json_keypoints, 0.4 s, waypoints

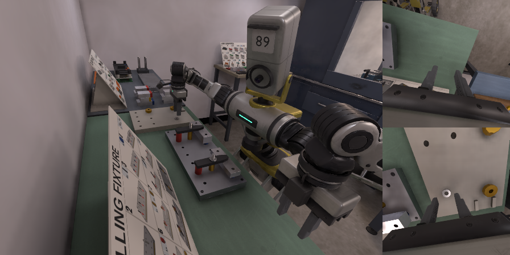R 272 -306 45, 0 0 -100, -9 -100 0, 39. L 329 376 119, 0 0 -100, 8 100 0, 42. Base. Camera 632 474 449, -43 -75 -50, -88 47 6
{"right": {"points": [271.7, -306.2, 165.2, 274.5, -276.8, 45.2, 268.9, -335.9, 45.3]}, "left": {"points": [329.4, 376.2, 238.7, 331.9, 406.9, 118.7, 326.7, 345.6, 118.7]}, "base": [0.0, 0.0, 0.000]}

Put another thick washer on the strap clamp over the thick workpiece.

{"right": {"points": [270.6, -306.9, 135.3, 273.3, -280.5, 15.3, 268.3, -333.5, 15.3]}, "left": {"points": [329.4, 376.1, 238.8, 331.8, 406.8, 118.8, 326.7, 345.5, 118.8]}}
